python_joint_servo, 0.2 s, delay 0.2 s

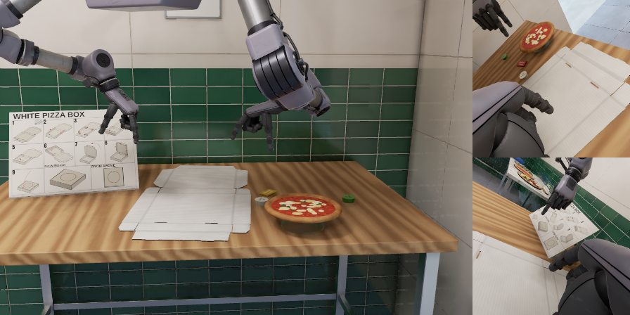R joints -23 29 102 -103 81 81, 222 -191 226, -2 21 -98, -9 97 21, 71, tips 15 -12 123, 26 104 124, 5 44 74, -11 40 66, -27 38 60. L joints -54 33 130 -138 58 122, 89 195 227, -7 19 -98, -33 92 21, 71, tips 15 12 123, 26 -104 124, 5 -44 75, -11 -40 66, -27 -38 60. Torso joints 708. Base. Camera -953 -789 506, 85 47 -24, 49 -87 0
right.servo_j([-0.407, 0.506, 1.782, -1.799, 1.419, 1.418])
right.gripper.move(0.071)
right.move_thumb(0.015, -0.012, 0.123)
right.move_index(0.026, 0.104, 0.124)
right.move_middle(0.005, 0.044, 0.074)
right.move_ring(-0.011, 0.040, 0.066)
right.move_little(-0.027, 0.038, 0.060)
left.servo_j([-0.937, 0.577, 2.271, -2.410, 1.004, 2.127])
left.gripper.move(0.071)
left.move_thumb(0.015, 0.012, 0.123)
left.move_index(0.026, -0.104, 0.124)
left.move_middle(0.005, -0.044, 0.075)
left.move_ring(-0.011, -0.040, 0.066)
left.move_little(-0.027, -0.038, 0.060)
torso.move(0.708)
base.move(0.000, 0.000, 0.000)

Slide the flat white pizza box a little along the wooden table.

right.servo_j([-0.406, 0.506, 1.781, -1.797, 1.418, 1.417])
right.move_little(-0.027, 0.038, 0.059)
left.servo_j([-0.935, 0.575, 2.272, -2.412, 1.007, 2.128])
left.move_middle(0.005, -0.043, 0.075)
left.move_little(-0.027, -0.037, 0.060)
base.move(0.008, 0.012, 0.132)
